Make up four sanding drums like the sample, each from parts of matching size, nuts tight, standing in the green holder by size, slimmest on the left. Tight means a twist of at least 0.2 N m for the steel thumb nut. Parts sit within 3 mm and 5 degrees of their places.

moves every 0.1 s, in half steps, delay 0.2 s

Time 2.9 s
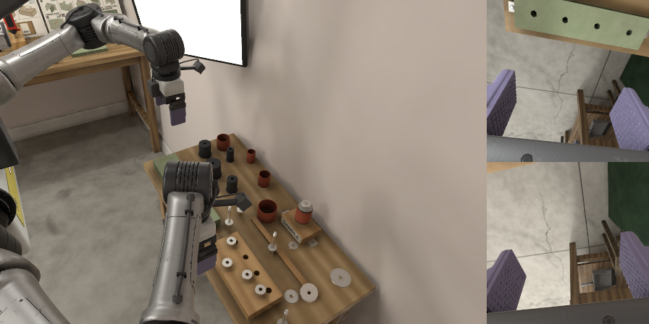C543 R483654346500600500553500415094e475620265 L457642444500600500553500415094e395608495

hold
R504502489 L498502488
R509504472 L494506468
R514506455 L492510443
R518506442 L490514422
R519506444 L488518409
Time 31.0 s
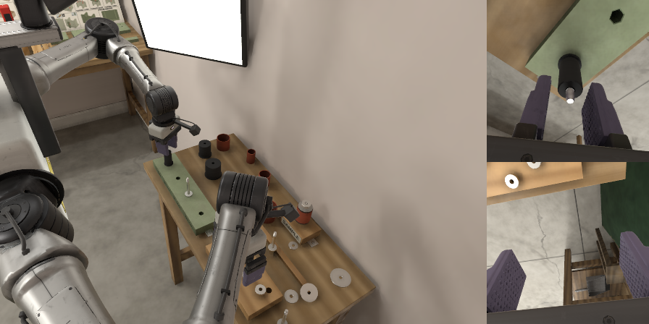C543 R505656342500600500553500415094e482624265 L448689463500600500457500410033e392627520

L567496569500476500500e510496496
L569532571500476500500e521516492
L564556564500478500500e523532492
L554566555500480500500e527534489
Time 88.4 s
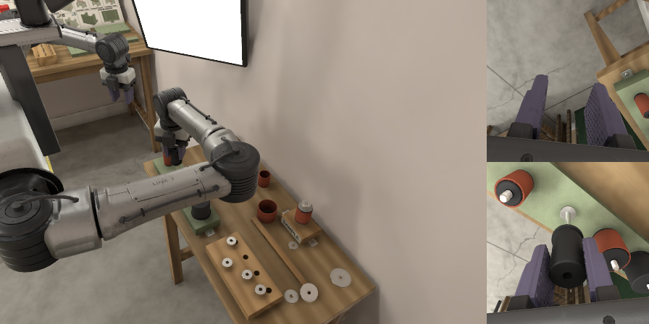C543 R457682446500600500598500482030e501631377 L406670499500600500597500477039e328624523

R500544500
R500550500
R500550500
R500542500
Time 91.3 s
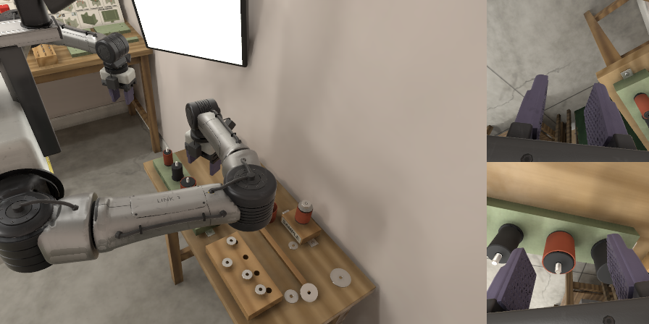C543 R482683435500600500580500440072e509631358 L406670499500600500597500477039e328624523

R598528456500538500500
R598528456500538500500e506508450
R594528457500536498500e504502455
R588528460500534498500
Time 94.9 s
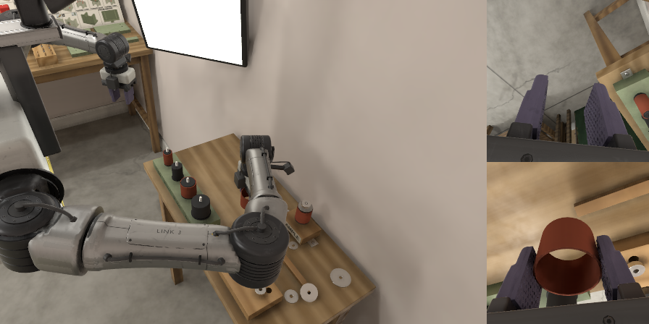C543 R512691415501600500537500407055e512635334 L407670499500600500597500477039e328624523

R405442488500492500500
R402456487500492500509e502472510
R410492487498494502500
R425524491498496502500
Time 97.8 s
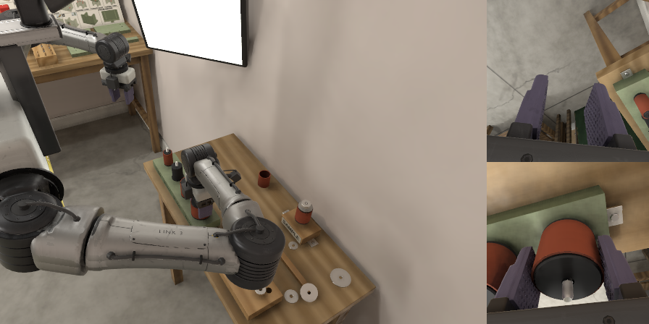C543 R479701411500600500546500411056e511641337 L407670499500600500597500477039e328624523

R500502500500500500511
hold
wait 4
R500484500e502484502
R500458500
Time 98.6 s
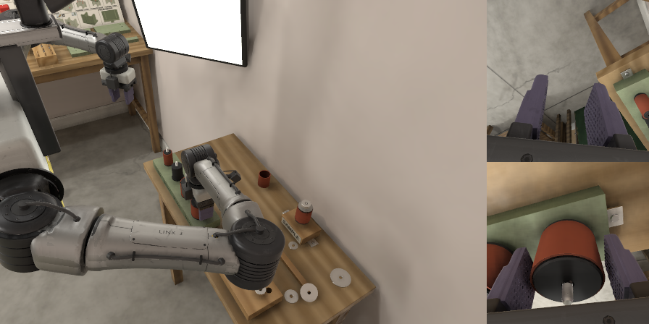C543 R479701411500600500546500411067e511642337 L406670499500600500597500477039e328624523

R507430505500498500500
R517410513
R533412529500496500486
R553432548
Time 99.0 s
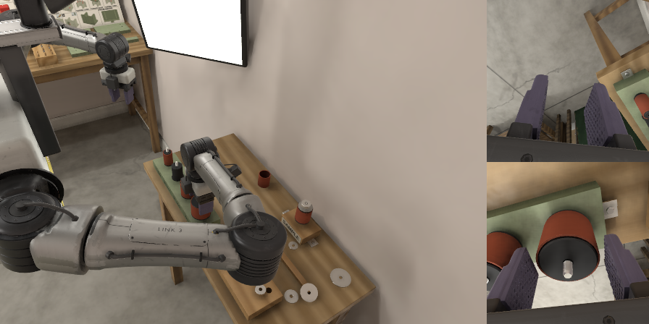C543 R479693411500600500546500411067e512637337 L406670499500600500597500477039e328624523

R570464561500496500500e498478535
R577500570500496500500e496492545
R579528569500496500500
R579546567
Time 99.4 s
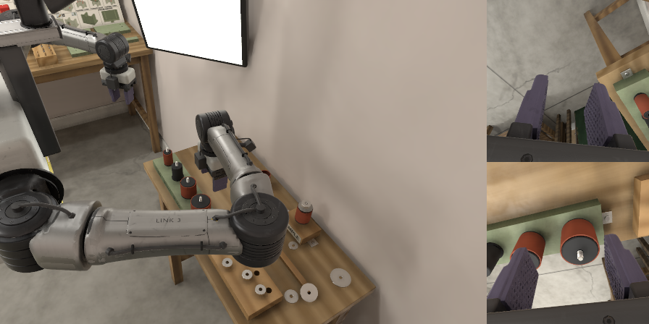C543 R490679420500600500548500412067e512629341 L407670499500600500597500477039e328624523

R576552566500496498500
R576556566500496498500
R572554565502496498500
R569552559e476526569
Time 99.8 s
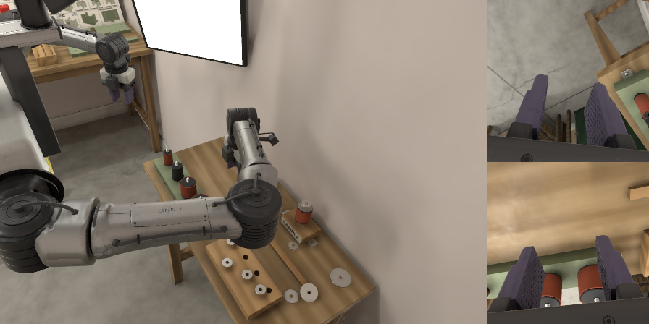C543 R509688436499600499551500414053e509634357 L407670498500600500597500477039e328624523

R557542549502498498500e476516559
R543534537502498498500
R526524522
hold
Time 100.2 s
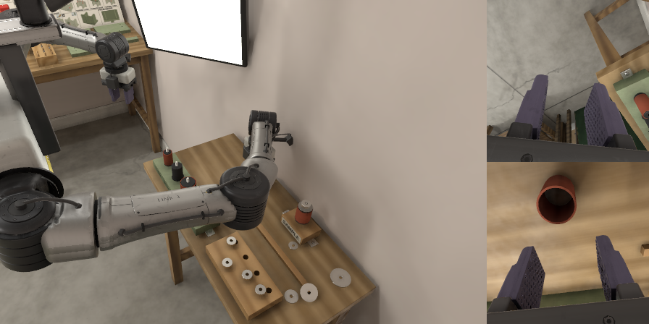C543 R521696447499600500552500415053e505638367 L407670499500600500597500477039e328624523

hold
hold
hold
R505514503
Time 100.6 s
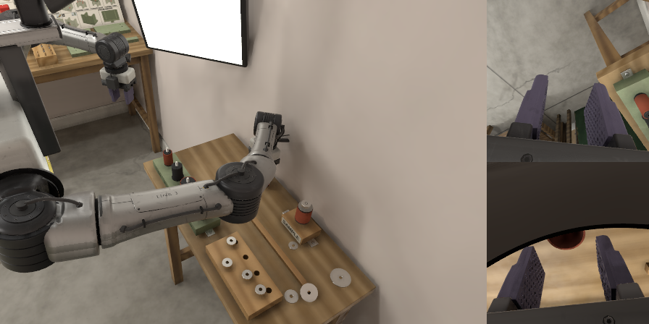C543 R524699449500600500553500415053e504640371 L406670499500600500597500477039e328624523

R509528507
R507538505
R502538502
R500534500
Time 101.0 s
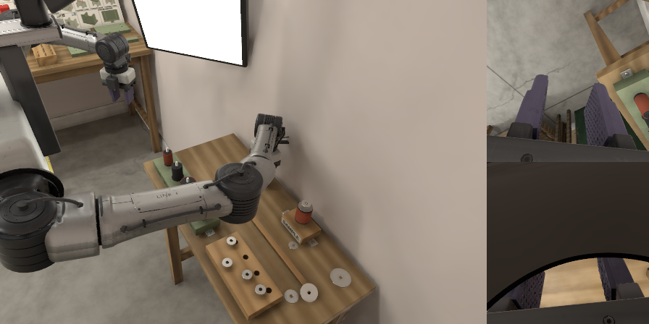C543 R526703450500600500553500415053e502642373 L407670499500600500597500477039e328624523

R500522500
R500512500
hold
hold
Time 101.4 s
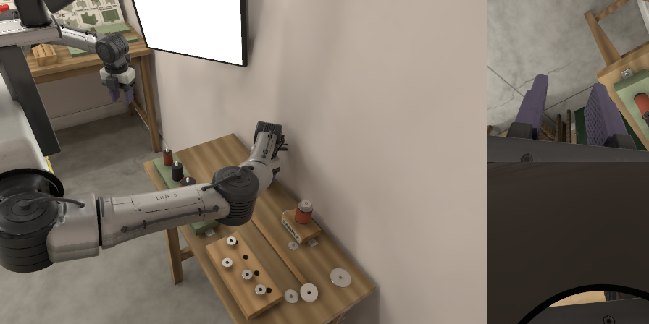C543 R526708450500600500553500415053e501645374 L406670499500600500597500477039e328624523

R500498500500500500480
hold
hold
hold
hold
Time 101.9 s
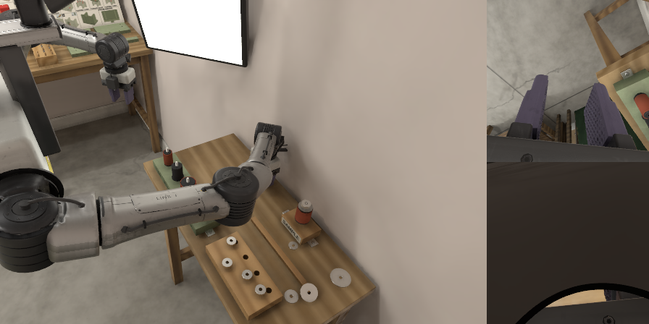C543 R526709450500600500553500415050e501645374 L406670499500600500597500477039e328624523

hold
hold
R500502500500500500494
hold
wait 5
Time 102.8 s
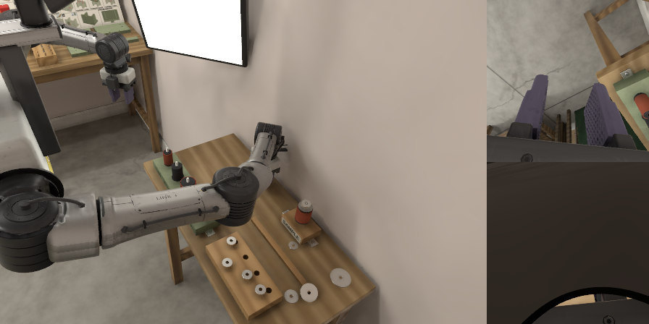C543 R526709450500600500553500415036e501645374 L407670499500600500597500477039e328624523

R498474500500500500509
R492446499
R478418500e516454487
R459410497e517448481
R434414495e516450477
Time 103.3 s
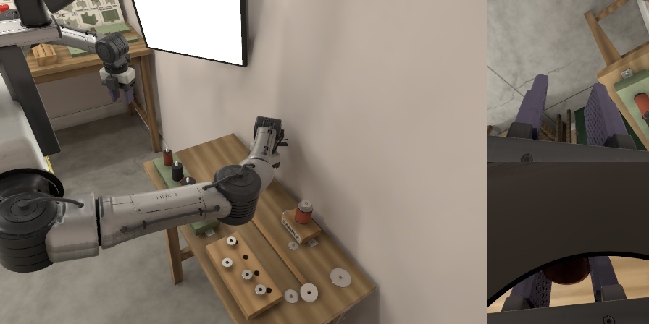C543 R524701450500600501553500415037e502643373 L406670499500600500597500477039e328624523

R415428492498500502509e512458478
R403440491
R399448491
R395458492
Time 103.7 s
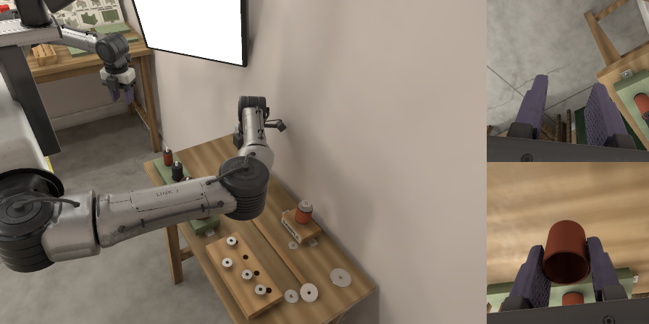C543 R510684449500600500553500415038e506633368 L406670499500600500597500477039e328624523

R391464493
R387472491e495482515
R387478491e491482520
R387490491
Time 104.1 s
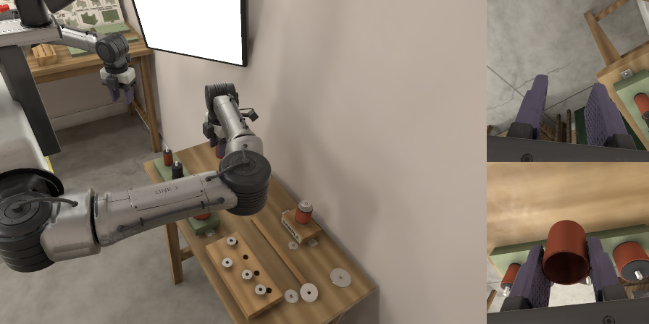C543 R484675447500600500553500415038e506627368 L406670499500600500597500477039e328624523

R387504491
R403528493
R426550495
R455554496
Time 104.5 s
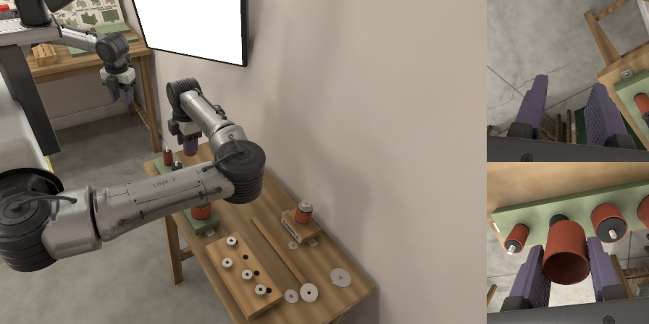C543 R464674446500600500553500415038e504626373 L406670499500600500597500477039e328624523

R479546498
R496526499
R500510500
hold
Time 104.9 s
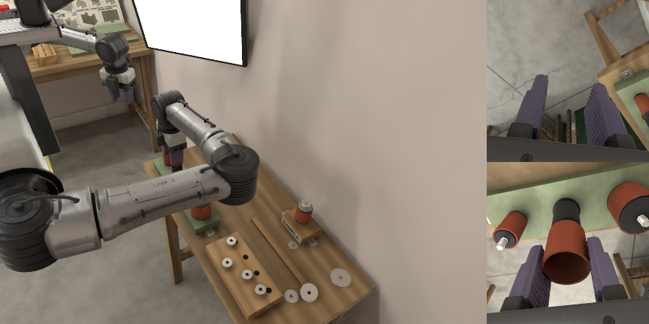C543 R456685445500600500553500415038e501632377 L406670499500600500597500477039e328624523

hold
R500504500
R500510502
R500512502
R500510500
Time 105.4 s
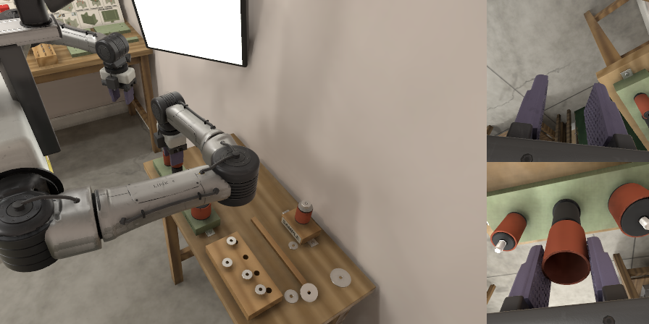C543 R456685445500600500553500415038e501633377 L406670499500600500597500477039e328624523

R500508500
R500510500
R500516500
R500524500e498504502
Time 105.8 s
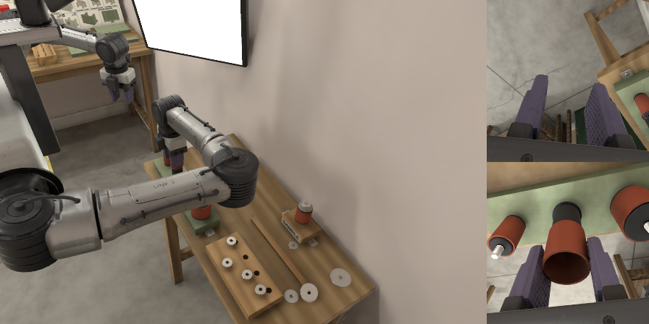C543 R456688445500600500553500415038e501635378 L406670499500600500597500477039e328624523

R500534500e498514500
R500538500e498518500
R500538498e498524498
R500532500e498520498
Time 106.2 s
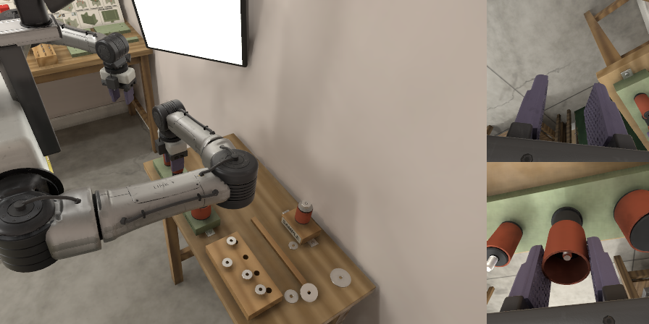C543 R456694445500600500553500415038e501638378 L407670499500600500597500477039e328624523

R500524500e498512500
R500518500
R500510500
hold
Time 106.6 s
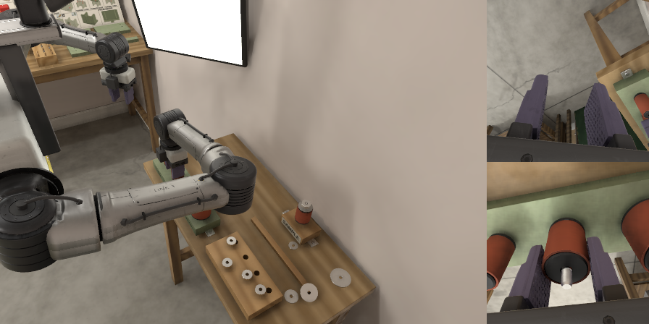C543 R456700445500600500553500415038e500641378 L406670499500600500597500477039e328624523

hold
hold
R500504500500500500510
hold
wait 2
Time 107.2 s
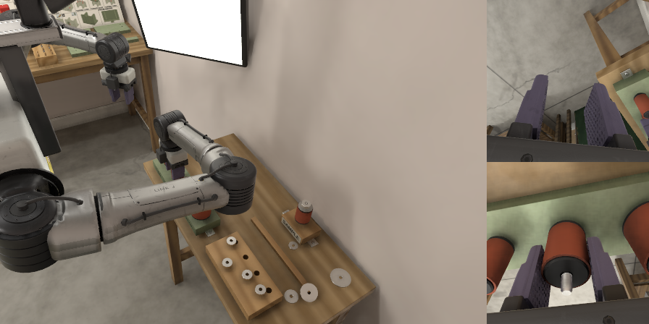C543 R456700445500600500553500415038e500641378 L407670499500600500597500477039e328624523

R500500500
hold
R500484500
R500458500
R504428497
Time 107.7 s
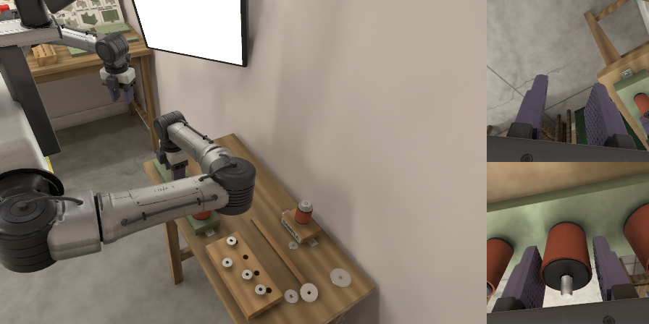C543 R456701445500600500553500415048e500641378 L407670499500600500597500477039e328624523

R509406494
R517394491
R526392485
R540402473e518438462
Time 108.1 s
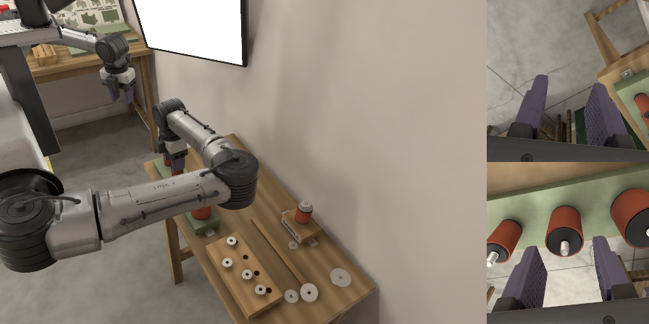C543 R457687445500600500553500415048e502634377 L406670499500600500597500477039e328624523

R556416462
R575440452500500500521
R586468444
R591496439
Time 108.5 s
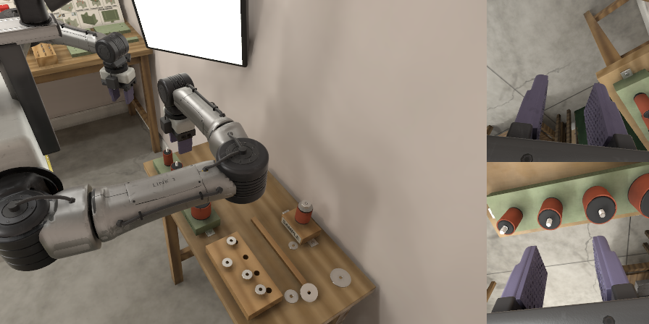C543 R467665438500600500553500415048e507620364 L407670499500600500597500477039e328624523

R593518439
R591530441
R591536441
R589540442e507516422
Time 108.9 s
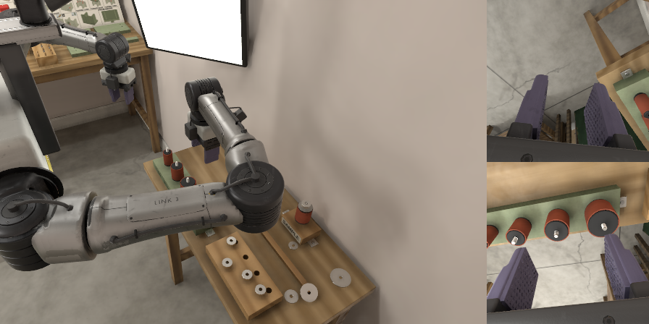C543 R483664427500600500553501415069e511622350 L407670499500600500597500477039e328624523

R589542442
R589538442
R589540442
R589542442
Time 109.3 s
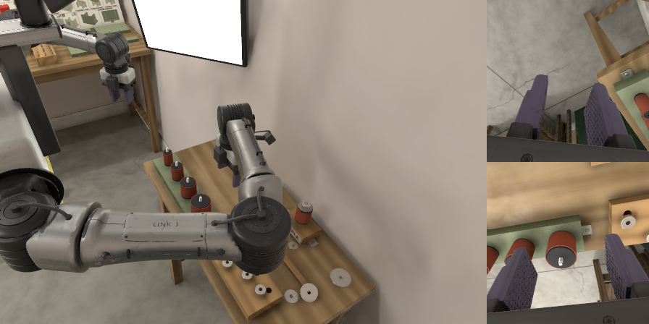C543 R502672414500600500553501415069e512626333 L406671499500600500597500477039e328624523

R589540442
R589540442e495508458
R589540442 Le500498500
R591538441
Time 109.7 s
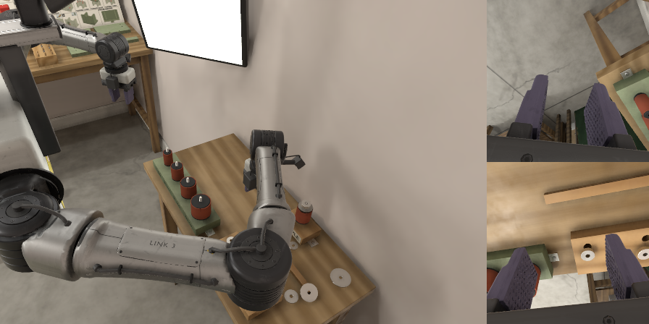C543 R524681400499600500553501415069e511631318 L406670499500600500597500477039e328624523

R589538442
R589542442
R590540444
R589542442
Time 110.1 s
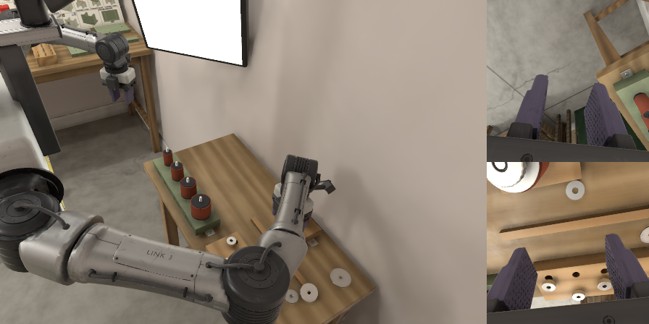C543 R540689389499600500553501415069e510633314 L407670499500600500597500477039e328624523

R588542444
R584544447
R579542452
R564542460
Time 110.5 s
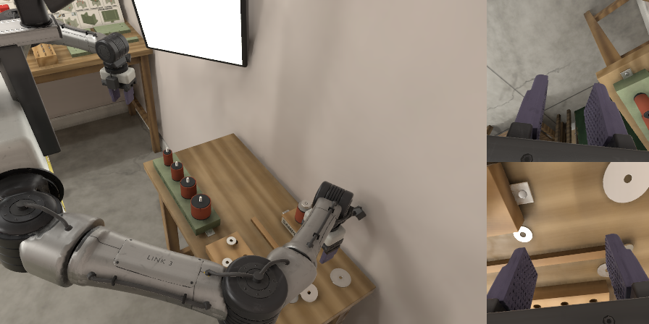C543 R559698376499600500553501415069e510637313 L407670499500600500597500477039e328624523

R544536472
R526526485
hold
hold
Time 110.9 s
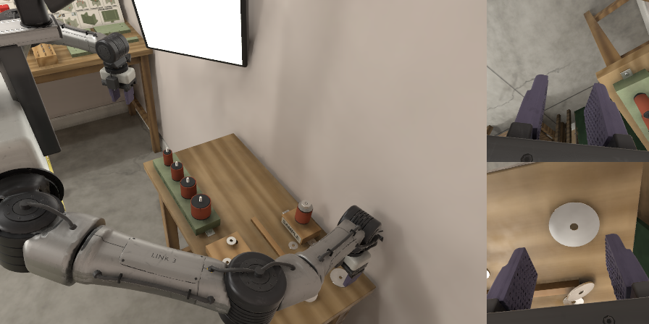C543 R573706367499600500553501415069e510642318 L407670499500600500597500477039e328624523

hold
R500500500
R502510502
R509524505
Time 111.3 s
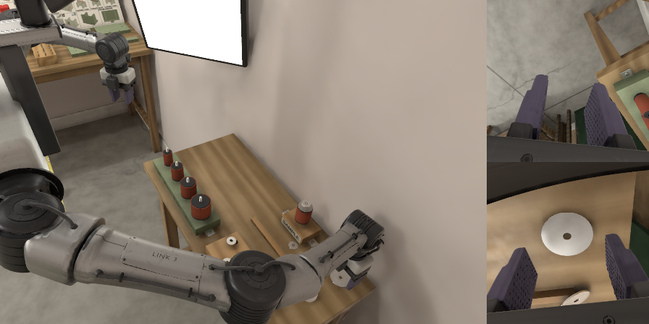C543 R574708366500600500553500415069e510643319 L407670499500600500597500477039e328624523

R509534507
R505532505
R500522502
R500510498
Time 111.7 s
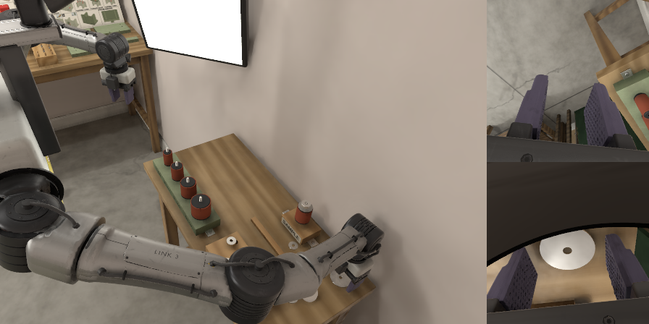C543 R576713367500600500553500415069e510645323 L407670499500600500597500477039e328624523

hold
hold
R500502500500500500477
hold
hold
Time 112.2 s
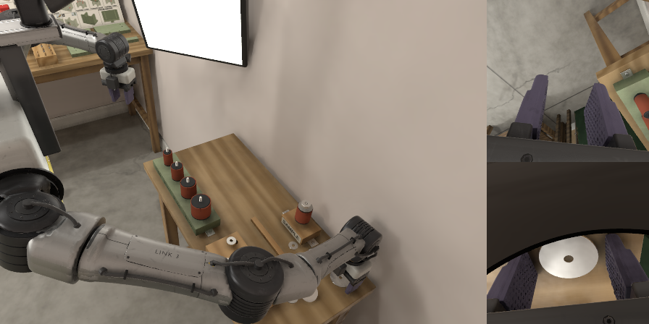C543 R576715367500600500553500415069e510647324 L407670499500600500597500477039e328624523

hold
hold
hold
hold
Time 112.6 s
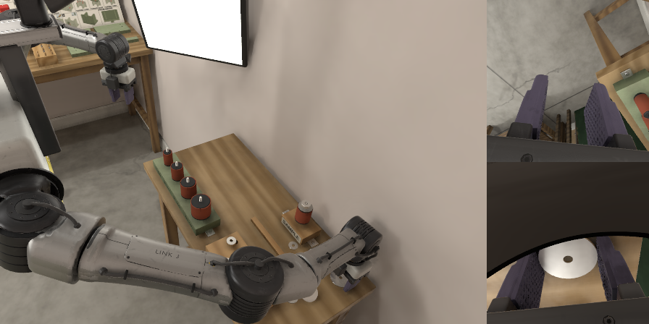C543 R576715367500600500553500415054e510647324 L407670499500600500597500477039e328624523

hold
R496474503500500500490e505478491
R489446506
R468426514
R441428524
R419436535
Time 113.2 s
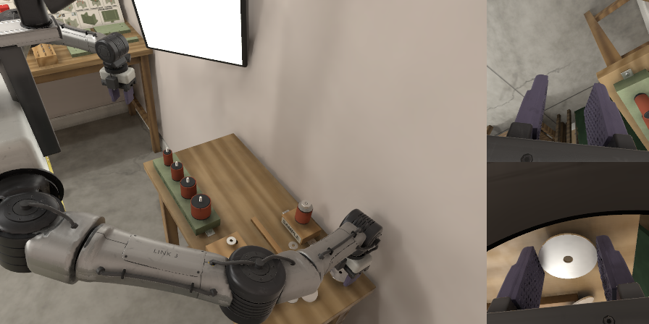C543 R573706369500600500553500415053e510641319 L407670499500600500597500477039e328624523

R406450543
R400462546e495476470
R398470546
R398476544
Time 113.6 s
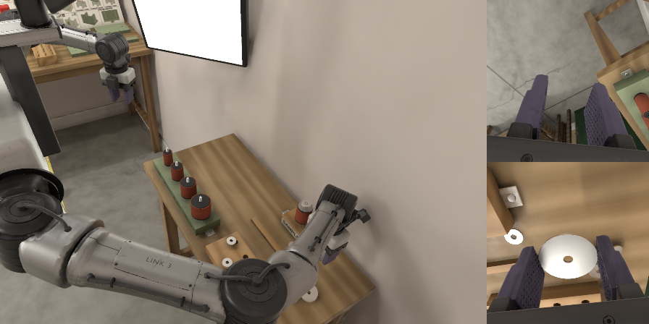C543 R557695376501600500553500415053e509637311 L406670499500600500597500477039e328624523

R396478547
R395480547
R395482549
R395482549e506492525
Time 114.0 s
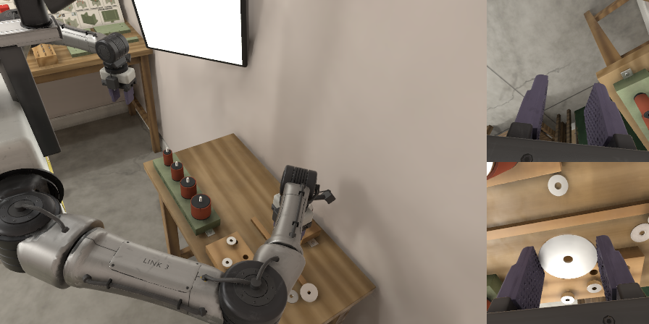C543 R535690386501600500553500415053e509634309 L406670499500600500597500477039e328624523

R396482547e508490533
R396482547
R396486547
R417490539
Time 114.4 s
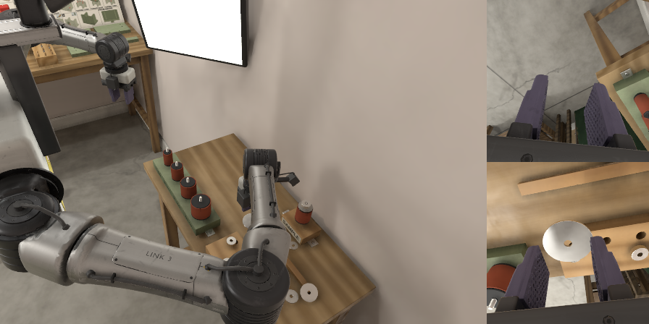C543 R513686396501600500553500415044e510632313 L407670499500600500597500477039e328624523

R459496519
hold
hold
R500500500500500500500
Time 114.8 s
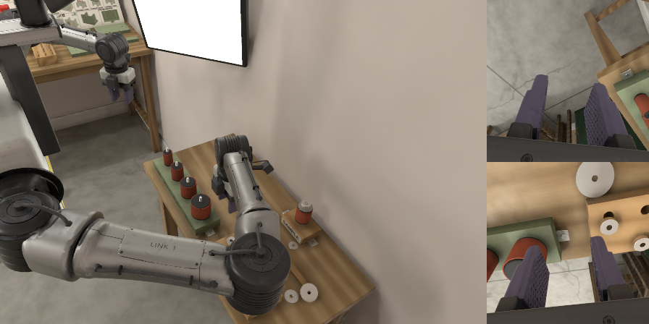C543 R500684402500600500553500415044e511633321 L406670499500600500597500477039e328624523

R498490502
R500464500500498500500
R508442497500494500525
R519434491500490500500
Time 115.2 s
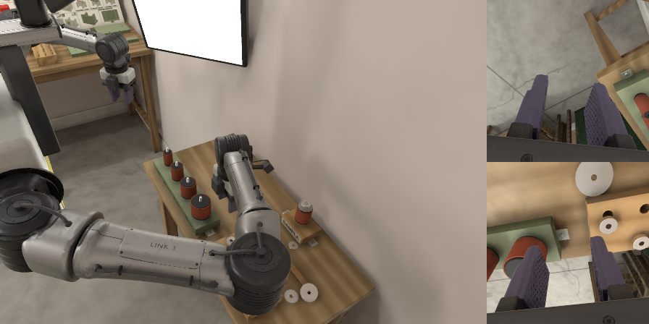C543 R500683402500600500553500415044e511632321 L406670499500600500597500477039e328624523

R526460487500486500500
R532526484500484500500
R534584484500484500500
R532608484500484500500e496544487
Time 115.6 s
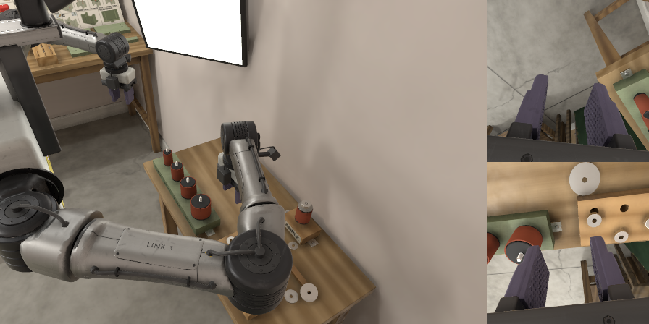C543 R504673400501600500560500420046e511627319 L407670499500600500597500477039e328624523

R528608485500484500500e495544493
R524602488500486500500e495542495
R519588491500488500500e496536499
R509568494500490500500
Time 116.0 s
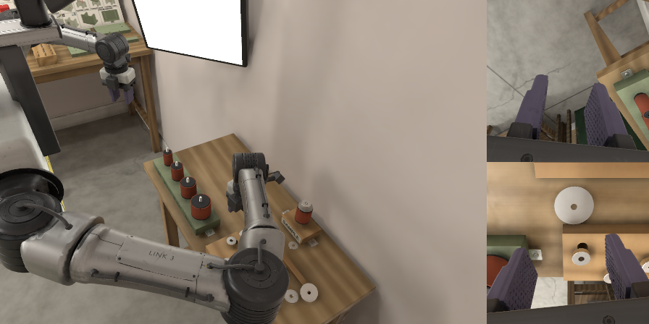C543 R510695397500600500569500427069e510636316 L406670499500600500597500477039e328624523

R504542497
R502520500500498500500
hold
R500500500
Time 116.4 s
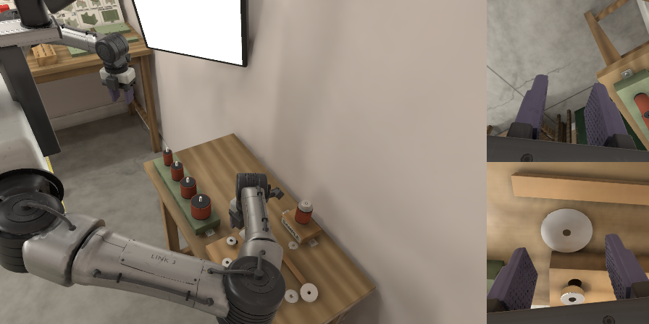C543 R512708395500600500573500431069e509643316 L406670499500600500597500477039e328624523

hold
R502506502
R507520507
R510532508
R505534507
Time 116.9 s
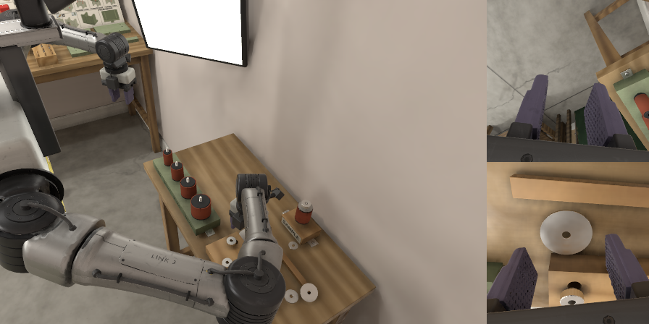C543 R513708396500600500573500431069e509643316 L406670499500600500597500477039e328624523

R502524502
R500512500
hold
hold
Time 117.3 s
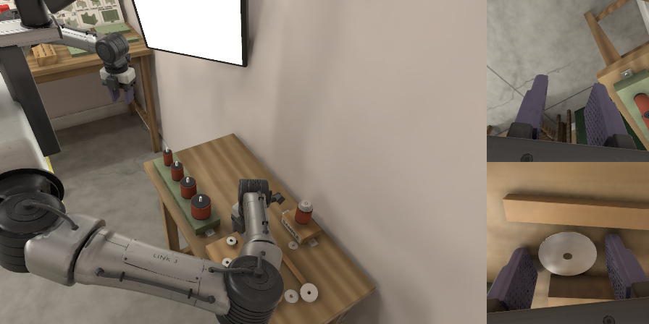C543 R514714397500600500573500431069e509646318 L406670499500600500597500477039e328624523

R500500500500500500477
hold
hold
hold
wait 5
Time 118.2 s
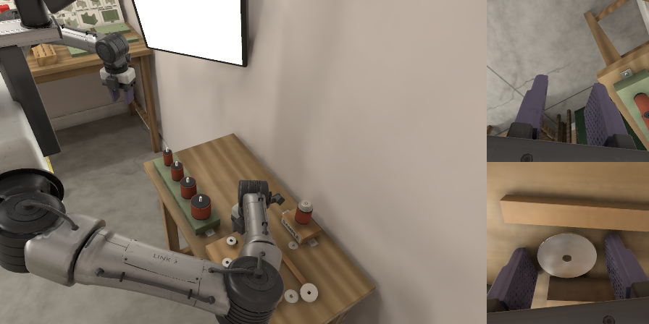C543 R514715397500600500573500431069e509646318 L406670499500600500597500477039e328624523

hold
hold
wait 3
R500478500
R498452500
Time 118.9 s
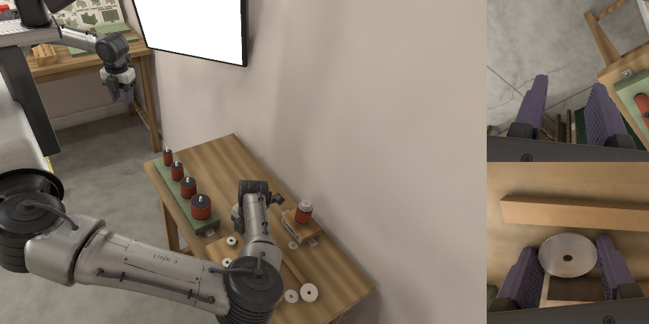C543 R514715397500600500573500431054e509646318 L407670499500600500597500477039e328624523

R494426503
R487412506e506458497
R471408511500500500500e507454503
R456412518e506460513
